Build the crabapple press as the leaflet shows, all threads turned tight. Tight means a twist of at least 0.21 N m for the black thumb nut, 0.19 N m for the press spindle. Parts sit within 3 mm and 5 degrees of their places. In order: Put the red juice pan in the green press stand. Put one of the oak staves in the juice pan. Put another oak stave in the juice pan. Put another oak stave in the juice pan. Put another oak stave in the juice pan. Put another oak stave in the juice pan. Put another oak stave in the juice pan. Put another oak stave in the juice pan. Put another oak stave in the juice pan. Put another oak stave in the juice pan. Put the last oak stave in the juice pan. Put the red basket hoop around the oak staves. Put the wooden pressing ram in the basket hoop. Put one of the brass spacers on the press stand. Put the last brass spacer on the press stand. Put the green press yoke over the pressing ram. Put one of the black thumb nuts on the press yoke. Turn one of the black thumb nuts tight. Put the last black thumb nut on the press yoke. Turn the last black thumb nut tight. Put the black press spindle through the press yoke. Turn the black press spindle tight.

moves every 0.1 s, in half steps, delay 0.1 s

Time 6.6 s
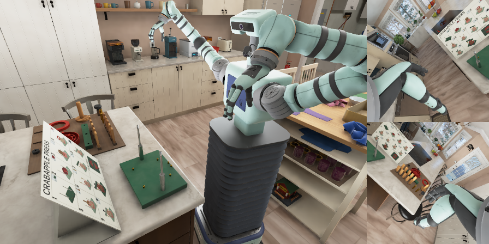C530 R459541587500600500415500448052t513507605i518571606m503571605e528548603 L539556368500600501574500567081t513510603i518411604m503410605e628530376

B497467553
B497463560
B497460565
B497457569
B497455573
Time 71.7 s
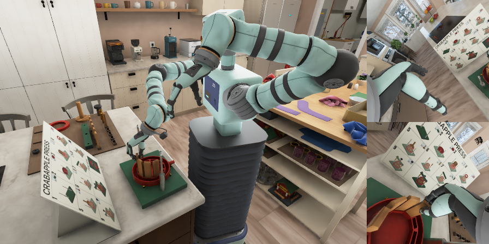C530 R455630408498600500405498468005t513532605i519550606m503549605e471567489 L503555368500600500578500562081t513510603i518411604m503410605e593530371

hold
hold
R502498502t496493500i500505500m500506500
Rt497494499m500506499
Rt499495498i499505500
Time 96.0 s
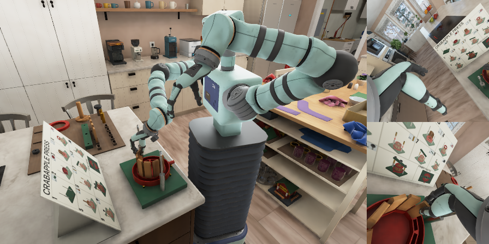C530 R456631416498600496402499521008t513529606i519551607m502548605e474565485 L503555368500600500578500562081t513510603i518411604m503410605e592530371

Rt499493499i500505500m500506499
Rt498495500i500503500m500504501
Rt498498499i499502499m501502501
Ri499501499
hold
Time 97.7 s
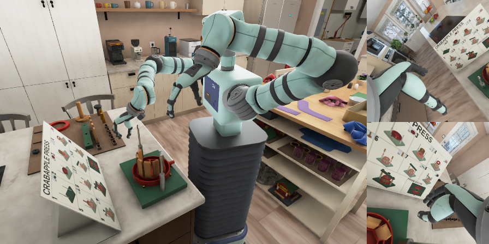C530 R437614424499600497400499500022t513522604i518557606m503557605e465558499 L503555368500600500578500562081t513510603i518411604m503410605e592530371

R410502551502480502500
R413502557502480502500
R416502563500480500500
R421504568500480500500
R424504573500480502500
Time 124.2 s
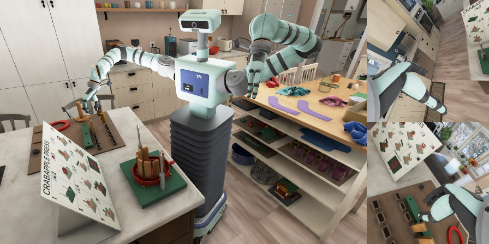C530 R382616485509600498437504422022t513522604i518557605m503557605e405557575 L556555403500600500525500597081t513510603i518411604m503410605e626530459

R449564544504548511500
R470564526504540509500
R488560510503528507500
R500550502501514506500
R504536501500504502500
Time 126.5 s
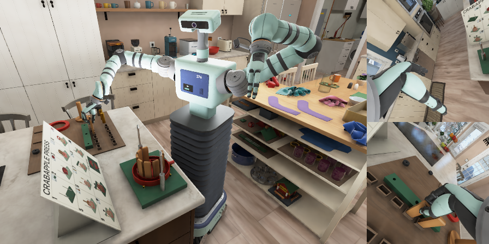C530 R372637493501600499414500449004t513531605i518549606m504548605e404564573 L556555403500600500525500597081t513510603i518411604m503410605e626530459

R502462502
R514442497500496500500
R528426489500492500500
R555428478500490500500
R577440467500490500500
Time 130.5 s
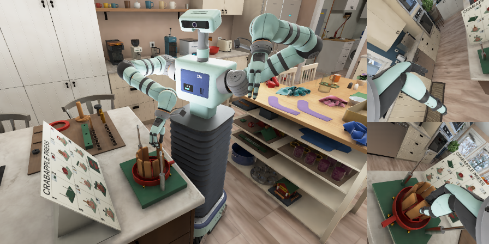C530 R476624422504600497444499417004t513532605i518549606m504548604e432564492 L556555402500600500525500597081t513510603i518411604m503410605e626530459

R496514503497494496500
R499522504
R501524504
R500520502
R500510502
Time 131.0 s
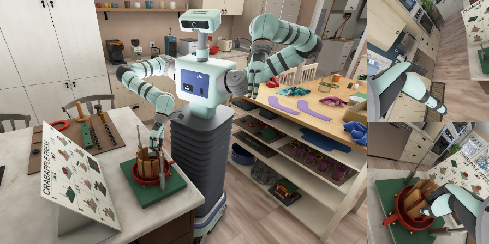C530 R475630422506600495448499415004t513532605i518549606m504548604e430568493 L556555403500600500525500597081t513510603i518411604m503410605e626530459

hold
hold
hold
Rt496493500i500506501m500506500
Rt497494499i500505500
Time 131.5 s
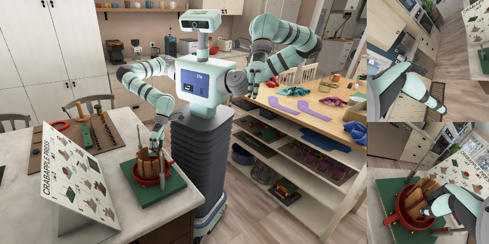C530 R475631422506600495448499415005t513531605i518549606m504548604e430570493 L556555403500600500525500597081t513510603i518411604m503410605e626530459

Rt498495498i500505500m501506499
Rt499493499i500505500m501506500
Rt499496500i500504500m500503501
Rt498498500i500503499m499501501
Rt499501500m499499501
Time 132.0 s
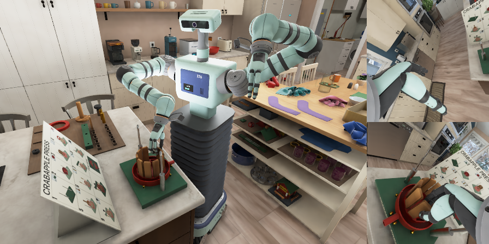C530 R475631422506600495448499415021t510523604i518557607m504556605e430570493 L556555403500600500525500597081t513510603i518411604m503410605e626530459

hold
hold
hold
hold
hold
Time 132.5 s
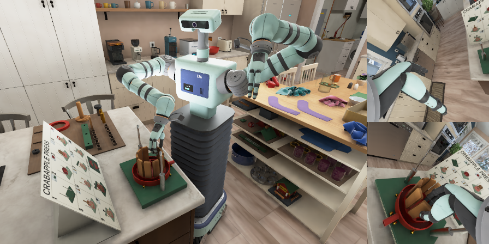C530 R475631422506600495448499415019t510525604i518558605m503555605e430570493 L556555403500600500525500597081t513510603i518411604m503410605e626530459

R499480504t503497501i500499500m500502500
R499460504
R499438504500502500500
R497420505500506502500t501499500
R486408513500508502500
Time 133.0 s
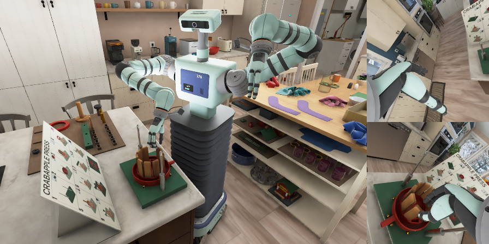C530 R475624422506600495447498415022t512522605i518557605m503556605e430565493 L556555403500600500525500597081t513510603i518411604m503410605e626530459

R474404523502510500500
R454416537502512500500
R436434551502512502500
R424458559502512502500
R418478564502510502500
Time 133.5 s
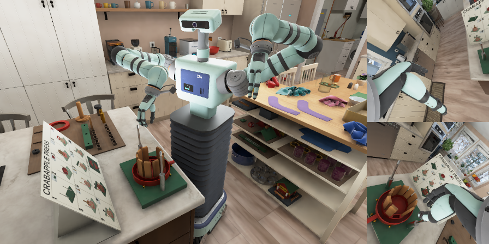C530 R464600430504600495438499421022t512522605i518557605m503557605e424549503 L556555403500600500525500597081t513510603i518411604m503410605e626530459

R416498565502510502500
R415510565502510502500
R415516567502508500500
R417516566502508500500
R417516566502510502500
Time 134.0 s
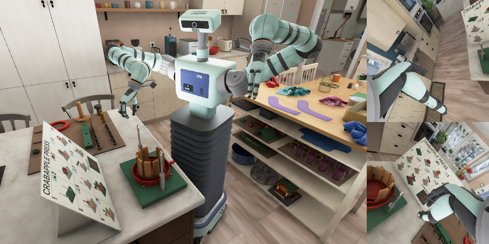C530 R441602448503600495432499427022t512522605i518557605m503557605e410548524 L556555402500600500525500597081t513510603i518411604m503410605e626530459

R416518565502508502500
R418516564502508502500
R416516565502508502500
R416516565502508502500
R418516564502508502500
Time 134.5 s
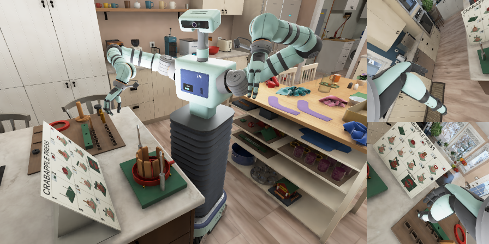C530 R420606463502600497427499432022t512522605i518557605m503557605e403553548 L556555403500600500525500597081t513510603i518411604m503410605e626530459

R418516564502510502500
R418516564502510502500
R418514564500508502500
R418514562500508502500
R418516562500508502500
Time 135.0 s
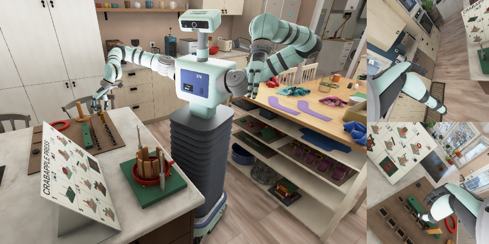C530 R394612482501600498421499438022t512522605i518557605m503557605e404555570 L556555403500600500525500597081t513510603i518411604m503410605e626530459

R420520562502506502500
R420524562502506502500
R424532561500508500500
R431544556500510502500
R441554546502512502500
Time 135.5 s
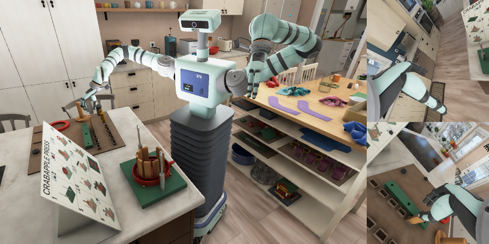C530 R372620499501600499417500444022t512522605i518557605m503557605e408556582 L556555403500600500525500597081t513510603i518411604m503410605e626530459

R465558529502510502500
R488558512500506502500
R498548502
R502534502
R504516501
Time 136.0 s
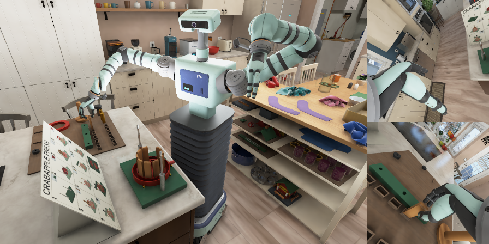C530 R365635504500600500414500449022t512522605i518557605m503557605e407561581 L555555403500600500525500597081t513510603i518411604m503410605e626530459

R502502502
hold
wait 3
R502496500
R504496499
hold
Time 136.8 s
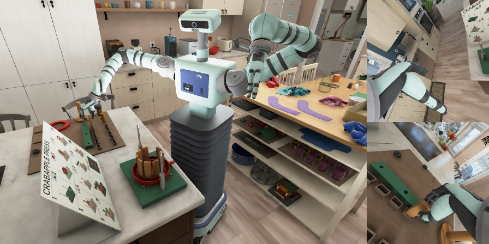C530 R366637503500600500414500449022t512522605i518557605m503557605e406562581 L555555403500600500525500597081t513510603i518411604m503410605e626530459

hold
hold
Rt501511499i500495500m500493499
Ri500494500
Rt501511499i500494500m500493499
Rt501508500i500493499m500492499
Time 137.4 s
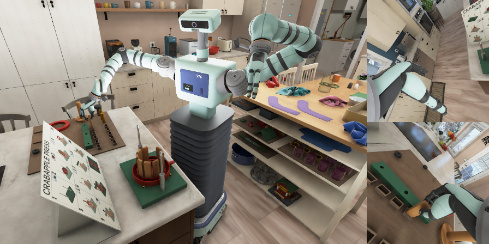C530 R366637503500600500414500449009t513530604i518553606m503551604e406562581 L556555403500600500525500597081t513510603i518411604m503410605e626530459

Rt501508499i500492498m500493499
Rt501513497i500491498m500492499
Rt501517494i499491497m501491497
Rt501518494i499491497
Rt500519493
Rt500520493m500492496
hold
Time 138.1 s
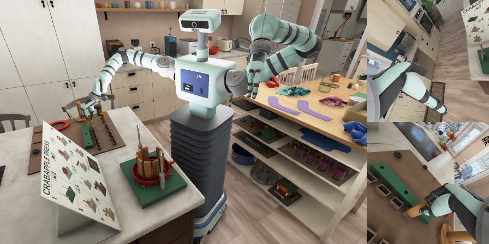C530 R366637503500600500414500449005t513531605i518549606m504548606e406562581 L556555403500600500525500597081t513510603i518411604m503410605e626530459

hold
R500480500
R504460499500498500500
R522448496500490500500
R543446490500480500500
R570450481500476500500
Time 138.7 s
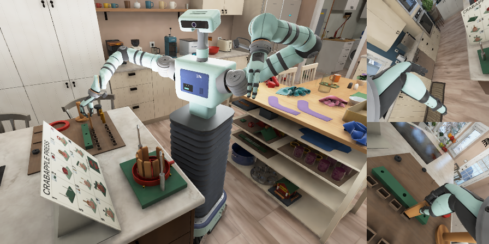C530 R366631503500600500415500448005t513532606i518549606m503548606e407560583 L555555403500600500525500597081t513510603i518411604m503410605e626530459

R593456472500478498500
R602462469500482498500
R604464468500484498500
R604468468500484498500e497486482
R604470466500482498500e492490477
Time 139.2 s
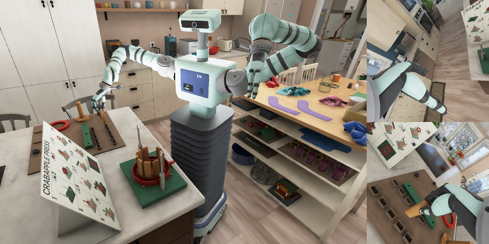C530 R388620496500600499426499432005t513532606i518549606m503548606e409556584 L556555403500600500525500597081t513510603i518411604m503410605e626530459

R603470462500478498500e487498464
R602470456500478498500e483496450
R599470451500478498500
R594470446500478498500
R589470441500478498500
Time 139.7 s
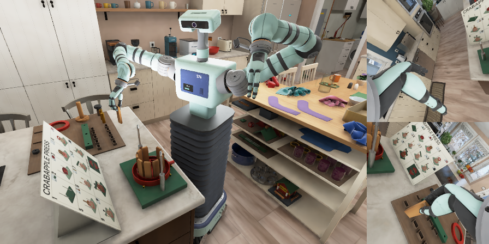C530 R419611484500600499442500419005t513532606i518549606m503548606e405554573 L556555403500600500525500597081t513510603i518411604m503410605e626530459

R585468435500478498500
R580468428500476498500
R575470425500476498500
R570470420498478498500
R566468416498480498500
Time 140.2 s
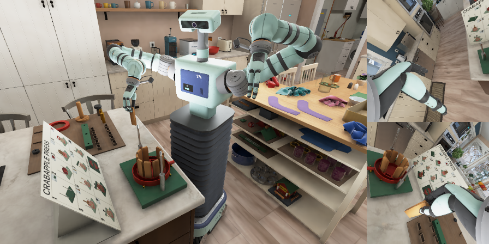C530 R439604467501600500459501409004t513532606i518549606m503548606e403552546 L556555403500600500525500597081t513510603i518411604m503410605e626530459

R561470413498480498500
R559474412498482498500
R556478410498482498500
R556486410498480498500
R553504415498474498500
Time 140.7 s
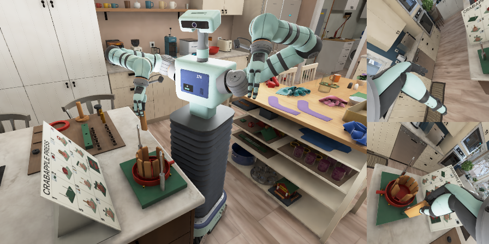C530 R457597443502600501476501403004t513532606i518549606m503548606e412551519 L556555403500600500525500597081t513510603i518411604m503410605e626530459

R545528426498470498500
R526556456496476499500
R508576486496486499500
R498584500
R497580505
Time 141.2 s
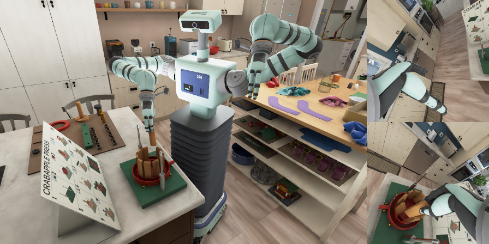C530 R469608425503600501499501400004t513532606i518549606m503548606e418563505 L556555402500600500525500597081t513510603i518411604m503410605e626530459

R499562504
R498542502
R500520502
R501504504
hold
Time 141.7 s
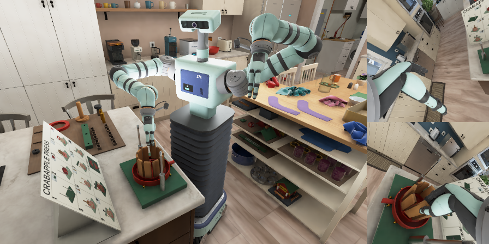C530 R468623425503600500500500400004t513532606i518549606m503548606e418573504 L556555402500600500525500597081t513510603i518411604m503410605e626530459

hold
hold
hold
R497498505
hold
